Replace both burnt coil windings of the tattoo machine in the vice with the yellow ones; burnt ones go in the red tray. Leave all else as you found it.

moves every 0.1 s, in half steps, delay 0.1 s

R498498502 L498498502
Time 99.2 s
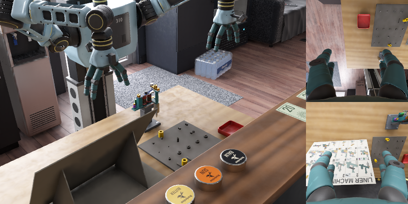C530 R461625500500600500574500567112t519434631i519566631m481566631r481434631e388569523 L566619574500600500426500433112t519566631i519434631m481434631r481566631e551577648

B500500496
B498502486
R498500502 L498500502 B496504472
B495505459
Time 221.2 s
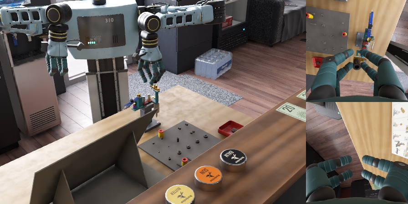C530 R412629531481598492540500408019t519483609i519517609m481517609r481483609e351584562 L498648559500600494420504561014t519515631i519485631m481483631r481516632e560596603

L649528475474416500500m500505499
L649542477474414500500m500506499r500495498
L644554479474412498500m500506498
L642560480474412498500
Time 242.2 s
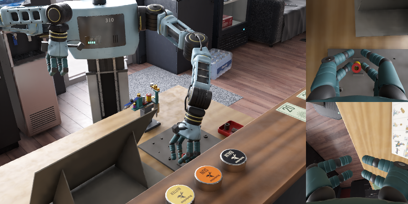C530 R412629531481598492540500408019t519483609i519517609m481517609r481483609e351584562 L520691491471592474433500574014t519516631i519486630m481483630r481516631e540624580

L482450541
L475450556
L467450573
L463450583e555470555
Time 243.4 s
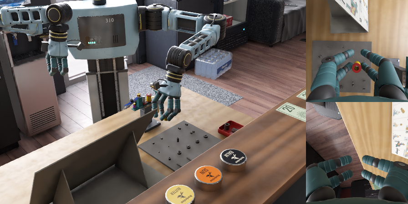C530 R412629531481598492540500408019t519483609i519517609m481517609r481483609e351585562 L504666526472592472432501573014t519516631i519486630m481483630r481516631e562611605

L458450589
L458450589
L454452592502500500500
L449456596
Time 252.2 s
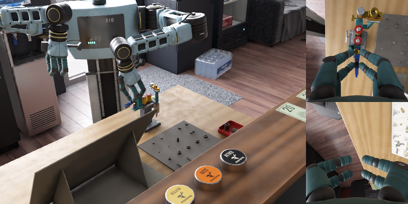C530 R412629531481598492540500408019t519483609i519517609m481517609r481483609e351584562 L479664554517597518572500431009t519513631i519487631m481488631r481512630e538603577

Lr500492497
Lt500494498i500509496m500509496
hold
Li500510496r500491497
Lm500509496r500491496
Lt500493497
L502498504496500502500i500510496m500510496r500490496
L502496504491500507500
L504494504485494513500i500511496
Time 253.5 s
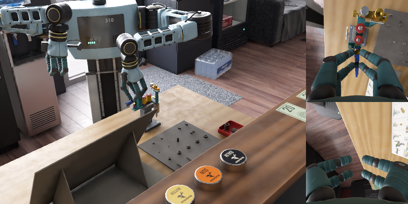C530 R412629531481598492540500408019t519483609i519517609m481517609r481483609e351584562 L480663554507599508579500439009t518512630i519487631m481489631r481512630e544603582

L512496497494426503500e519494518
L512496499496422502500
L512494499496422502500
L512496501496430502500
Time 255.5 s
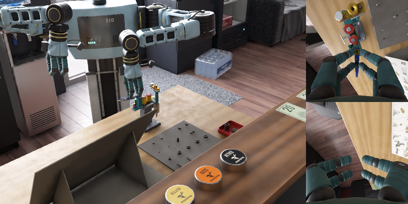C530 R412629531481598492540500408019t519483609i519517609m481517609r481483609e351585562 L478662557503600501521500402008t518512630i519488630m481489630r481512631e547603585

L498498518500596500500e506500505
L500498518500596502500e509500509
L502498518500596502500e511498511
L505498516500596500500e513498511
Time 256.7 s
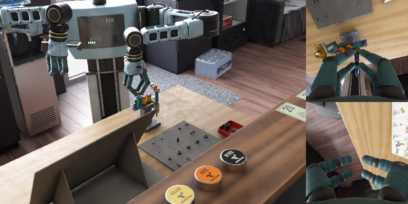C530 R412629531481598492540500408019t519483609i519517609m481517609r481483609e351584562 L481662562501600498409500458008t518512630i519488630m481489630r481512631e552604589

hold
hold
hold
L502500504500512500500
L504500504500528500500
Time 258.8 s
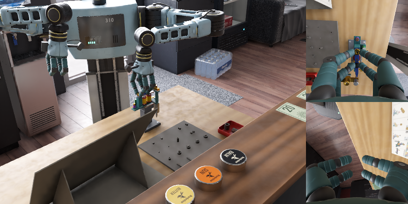C530 R412629531481598492540500408019t519483609i519517609m481517609r481483609e351584562 L486663561492599492432500574008t518512630i519488630m481489630r481511630e559606599

L500502502500504500500
L500502502500498500500t500495498i499510495m499508497r499492496
Lt500498500i500504499m500503499r500497499
Lt500501500i500499500m500499500r500501500
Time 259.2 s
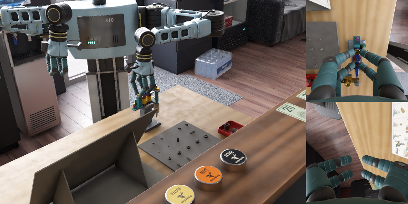C530 R412629531481598492540500408019t519483609i519517609m481517609r481483609e351584562 L486663561492599493433500574009t518513631i519488630m481488631r481512630e559607599

Lt500503500i500497500m500497500r500503500
Lt500505500i500495500m500495500r500505500
Lt500506500i500493500m500492500r500507500
Li500495500m500494500
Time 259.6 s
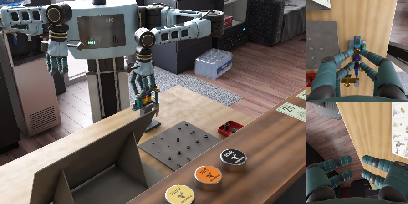C530 R412629531481598492540500408019t519483609i519517609m481517609r481483609e351584562 L486663561492599493433500574019t518518631i519483631m481484631r481516631e559607599

hold
Li500499500
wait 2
L500480502500500498500
L500460504e494480495
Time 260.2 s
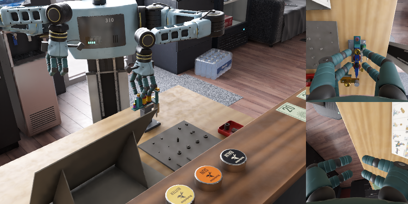C530 R412629531481598492540500408019t519483609i519517609m481517609r481483609e351584562 L486663561492599493433500574024t518520631i519480631m481480631r481520631e559607599

L502440504502502498500e498468500
R502500504500498500500 L507426507502502498500t500507500i500493500m500493500r500507500e501466506
R519506510500490500500 L528414496502500498500t500519500i500481500m500481500r500519500
R543514516500476500500 L550412482502498498500t500529500i500470500m500470500r500530500
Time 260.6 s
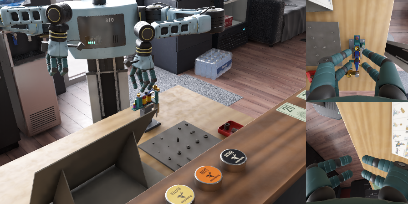C530 R412629531481598492540500408019t519483609i519517609m481517609r481483609e351584562 L487656561493600493433500574026t518521631i519479631m481479631r481521631e559603599

R574526525500460500500 L574432456502494498500t500536500i500463500m500463500r500537500
R599536533500446500500 L590460432504492496500t500529500i500468500m500468500r500531500
R617544538500438500500 L600484412504490496500t500518499
R627546543500432498500 L605498405505490494500r500510499
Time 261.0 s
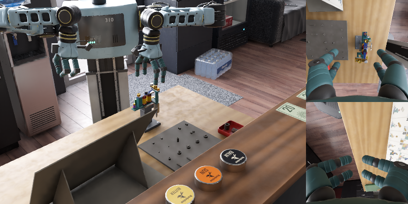C530 R424633535482598488559501420019t519483609i519517609m481517609r481483609e361585557 L498643554494600495431499572106t518562632i519440632m481440632r481560632e561600604

R630548546500430498500e597508472 L605502403505488494500
R632546548500430498500 L603502403503488494500e488496479
R630546550500430498500 L603502403503488494500e483496470
R630546550500430496500 L603502403501490492500
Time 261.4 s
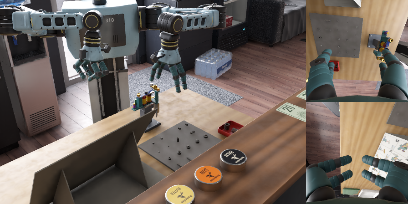C530 R445641541488598482585501447019t519483609i519517609m481517609r481483609e378586553 L515644538495600498427498568112t518566631i519434631m481434631r481566631e560601601

R630548550500428496500 L601504405501490492500
R628550547500432496500 L594504410501490492500
R623558543500444498500 L581504425501490494500
R611564536500462498500 L563502441
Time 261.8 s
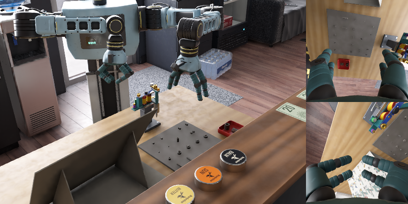C530 R466649548495598480599501483019t519483609i519517609m481517609r481483609e395591552 L532644523498600500423498564112t518566631i519434631m481434631r481566631e555600594

R590562526498478498500 L539500463498496496500
R567552518 L518500481498498496500
R537534511498496496500
R516518505
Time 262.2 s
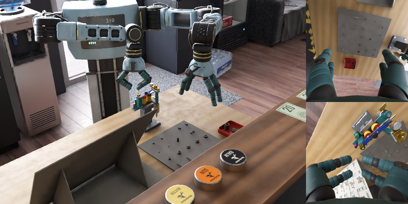C530 R481659552498598479600502496019t519483609i519517609m481517609r481483609e407596554 L538644517499600500422499562112t518566631i519434631m481434631r481566631e553600591

R504506502
L498498502
hold
hold
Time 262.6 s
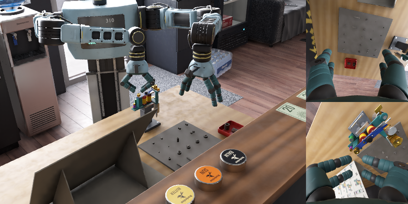C530 R483660553499598479600500496019t519483609i519517609m481517609r481483609e408596554 L538644516500600500421500562112t518566631i519434631m481434631r481566631e553600591

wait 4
R496498502 L496498502
hold
hold
R496500502 L496498502
hold
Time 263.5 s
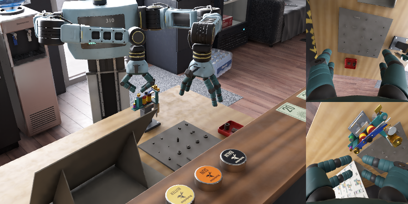C530 R482660553499598479600500496019t519483609i519517609m481517609r481483609e407596554 L538644516500600500421500562112t518566631i519434631m481434631r481566631e553600591

hold
R498506500500494500500
R498514500500490500500
R498520500500486500500
R498522502500486500500
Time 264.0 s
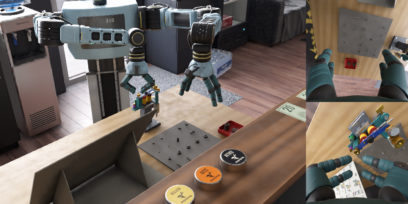C530 R482662552500598479600500499019t519483609i519517609m481517609r481483609e407597554 L538644516500600500421500562112t518566631i519434631m481434631r481566631e553600591

R498522502
R498522502500494500500t500504501i500495501m500495500r500505500
hold
R498508502t500505500i500495500m500495500r500505500
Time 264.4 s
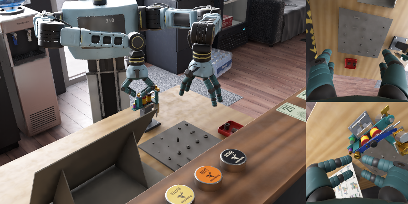C530 R482665552501598479600500504015t519485609i519516609m481516609r481484609e407598554 L538644516500600500421500562112t518566631i519434631m481434631r481566631e553600591

Rt500505500i500495500m500495500r500505500
Rt500505500i500500499m500495500r500505500
Rt500500499m500495500r500505500
Rt500499500m500495500r500505500
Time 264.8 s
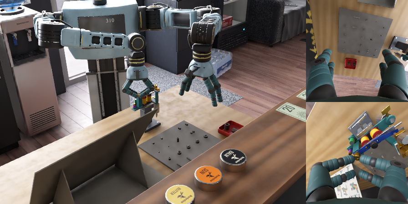C530 R482666552501598479600500505009t519489610i519514609m481509609r481491609e407599554 L538644516500600500421500562112t518566631i519434631m481434631r481566631e553600591

Rm500495500r500505500
Rt500504499i500496498m500498498r500502498
Rt500505498i500495498m500498497r500502497
hold
hold
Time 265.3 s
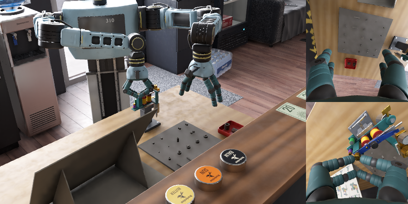C530 R482666552501598479600500505007t519490609i519513608m481507608r481494608e407599554 L538644516500600500421500562112t518566631i519434631m481434631r481566631e553600591

Rm500498498r500502498
hold
hold
R492502503500546500500
R486502505500592500500
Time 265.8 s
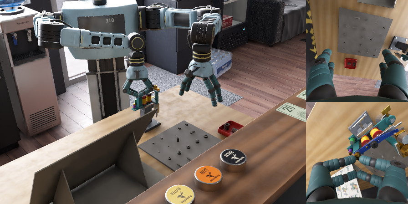C530 R482666552500598480600500501005t519491608i519512608m481506608r481494608e407599554 L538644516500600500421500562112t518566631i519434631m481434631r481566631e553600591

R479502508498630500500
R479502512498646500500
R480502516498650500500
R482502521498652500500
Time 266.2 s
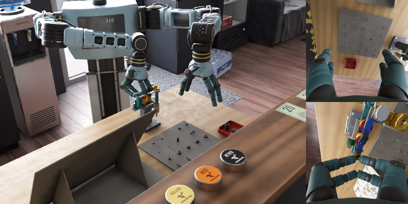C530 R479666554488598484581500441004t519491608i519511608m481507608r481494608e410599555 L538644516500600500421500562112t518566631i519434631m481434631r481566631e553600591

R486502523500652502500
R492502523500652502500
R496502526500652502500
R500502524500652502500e496506498
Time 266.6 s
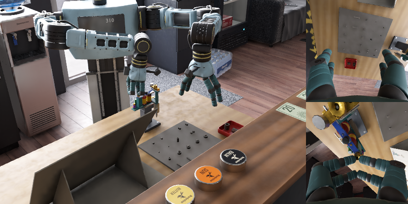C530 R477666557480598498510500401004t519491608i519511608m481507608r481494608e412601556 L538644516500600500421500562112t518566631i519434631m481434631r481566631e553600591

R506502525500652500500e492504495
R510502521500652500500e487502493
R514502519500652500500e483498492
R517502516502652500500e479500490
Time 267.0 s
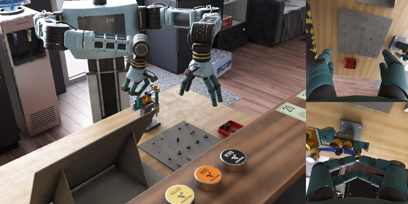C530 R479666562487598515426500433004t519491608i519511608m481507608r481494608e411601555 L538644516500600500421500562112t518566631i519434631m481434631r481566631e553600591

R519502512502652500500e475492492
R520502506502652500500e471488491
R520502502502652500500e474482494
R520502496502652500500e476478496
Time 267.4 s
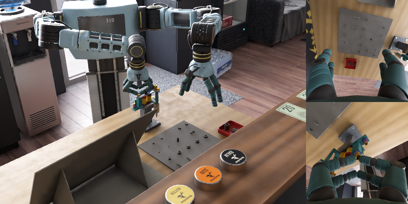C530 R483666563500598520400500499004t519491608i519511608m481507608r481494608e407599554 L538644516500600500421500562112t518566631i519434631m481434631r481566631e553600591

R519502492502652500500e478474498
R515502487502652500500
R511502485502652498500
R508500483500652498500
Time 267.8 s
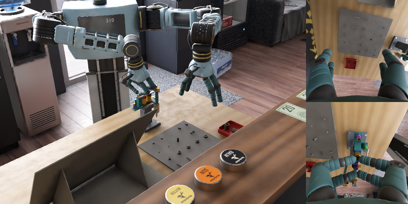C530 R487666561516598512441500580004t519491608i519511608m481507608r481494608e404593554 L538644516500600500421500562112t518566631i519434631m481434631r481566631e553600591

R504502480500652498500
R500502480500652498500
R494502479500652498500
R490502481500652498500
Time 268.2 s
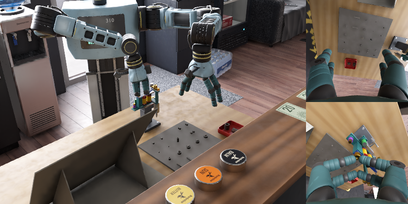C530 R488666556520598496520500598004t519491608i519511608m481507608r481494608e405584557 L538644516500600500421500562112t518566631i519434631m481434631r481566631e553600591

R485502483500652498500
R481500484500644498500i500499500r500501499
R485496491500606500500t500501500m500499500
R492492497498552500500t500499500i500501500m500501500r500499500
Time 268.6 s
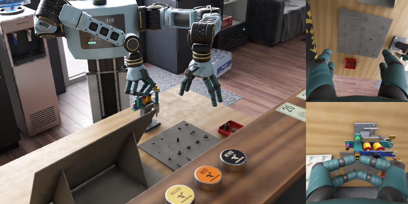C530 R485666553511598483583500556005t519491608i519511608m481507608r481493608e410577563 L538644516500600500421500562112t518566631i519434631m481434631r481566631e553600591

R501492506498478500500t500496500i500503500m500504500r500497500
R509494511500416500500t500496500i500504500m500504500r500496500
R511496517500376500500i500501500m500506500r500494500
R510498521500358500500i500501501m500505501r500495501
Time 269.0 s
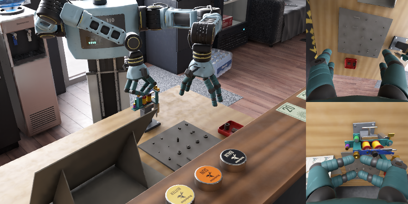C530 R487665554515598487564500577011t519487609i519514608m481510608r481490608e408579561 L538644516500600500421500562112t518566631i519434631m481434631r481566631e553600591

R506498525500352498500t500499500r500496501
R502500526500350498500
R498500526500350498500
R492500525500350498500
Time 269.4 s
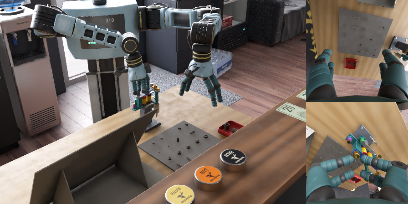C530 R488665559520598503487500599012t519486609i519514609m481514609r481486609e403588555 L538644516500600500421500562112t518566631i519434631m481434631r481566631e553600591

R488500523500350498500
R482500521500350498500
R478500518500350500500
R477500514500350500500
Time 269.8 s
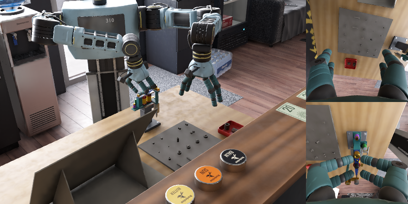C530 R486665562513598516424500565012t519486609i519514609m481514609r481486609e403595553 L538644516500600500421500562112t518566631i519434631m481434631r481566631e553600591

R475498510500350500500
R473500506500350500500
R474498500500350500500e531508511
R474500496500350500500
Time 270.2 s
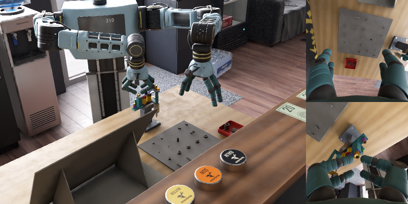C530 R481665563495598520403500478012t519486609i519514609m481514609r481486609e408601554 L538644516500600500421500562112t518566631i519434631m481434631r481566631e553600591

R477498488500350500500
R479500484500350500500
R483498482500350500500
R488498479500350500500
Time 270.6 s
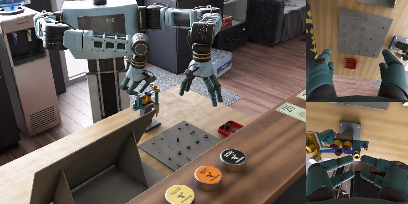C530 R478665560482598510451500413012t519486609i519514609m481514609r481486609e412601555 L538644516500600500421500562112t518566631i519434631m481434631r481566631e553600591

R492498477500350500500
R498498478500350500500
R504500478500350502500
R508500481498350500500
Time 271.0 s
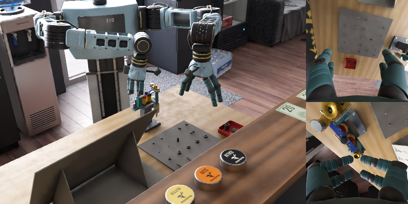C530 R478665556481598494532500405012t519486609i519514609m481514609r481486609e412600556 L538644516500600500421500562112t518566631i519434631m481434631r481566631e553600591

R512500483498350500500
R515500485498350500500t500504500i500495500m500495500r500505500
R519502490500350500500
R521506494500358500500t500504500
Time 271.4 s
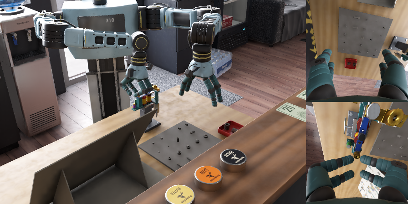C530 R480665553492598481592500460007t519489609i519511609m481511609r481489609e410599555 L538644516500600500421500562112t518566631i519434631m481434631r481566631e553600591

R514506497500396500500t500504500i500495500m500495500r500505500
Rt500504500i500495500m500495500r500505500
Rt500500501i500499500
Rt500501499i500498498m500500499r500500499
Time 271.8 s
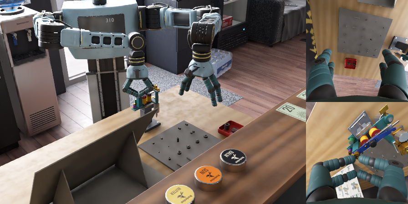C530 R483665552501598480600500504004t519490610i519510610m481507609r481493609e407599554 L538644516500600500421500562112t518566631i519434631m481434631r481566631e553600591

Rt500503497i500495496m500498497r500502497
Rt500505497i500493495m500495495r500505495
R494506501500526500500
R486506503500570500500
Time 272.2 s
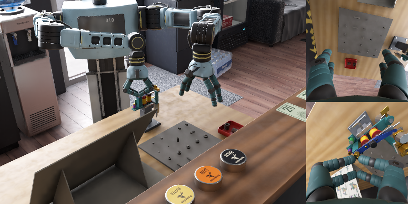C530 R483665552501598480600500503004t519490608i519510608m481506607r481494607e407600554 L538644516500600500421500562112t518566631i519434631m481434631r481566631e553600591

R477508506500612500500
R475508510498638502500
R475508516498648502500
R478508518498652502500
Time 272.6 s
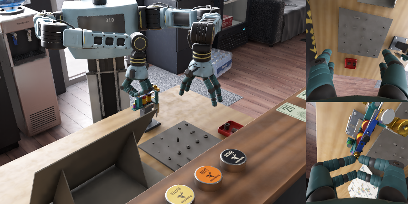C530 R479665553488598484581500441004t519490608i519510608m481506607r481494607e410600555 L538644516500600500421500562112t518566631i519434631m481434631r481566631e553600591

R482506522500654502500
R486506525500654502500
R492506527500654502500e506506503
R498506528500652502500
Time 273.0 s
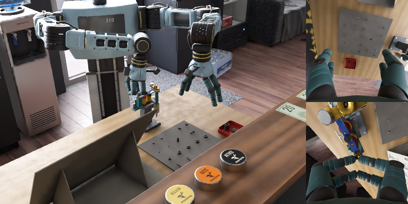C530 R477665557480598498511500401004t519490608i519510608m481506607r481494607e412601555 L538644516500600500421500562112t518566631i519434631m481434631r481566631e553600591

R502506526500652502500
R506506525500652502500
R510506521502654502500
R514506519502654502500
